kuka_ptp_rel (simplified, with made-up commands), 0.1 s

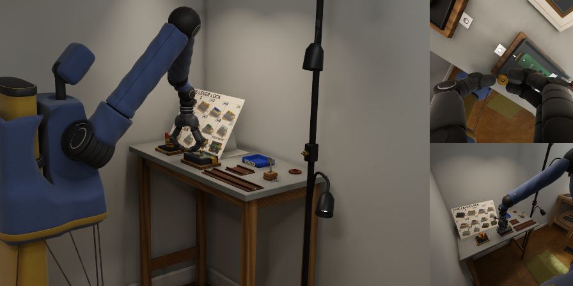R joints 144 10 -135 117 -39 34 -114, 639 13 915, 1 0 -100, 58 -81 0, 18, tips 0 -21 159, 15 19 160, -15 20 160. Torso joints 466. Base. Camera -837 -2288 1658, 56 79 -25, 82 -57 1

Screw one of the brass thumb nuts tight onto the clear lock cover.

PTP_REL {A1 -0.29, A2 0.23, A3 0.28, A4 -0.07, A5 -0.42, A6 0.01, A7 -8.59}
GRIP(15.9)
SET_thumb({thumb_x 0.0, thumb_y 2.5, thumb_z 0.5})
SET_index({index_x 0.0, index_y -1.9, index_z 0.1})
SET_middle({middle_x 0.0, middle_y -1.9, middle_z 0.1})
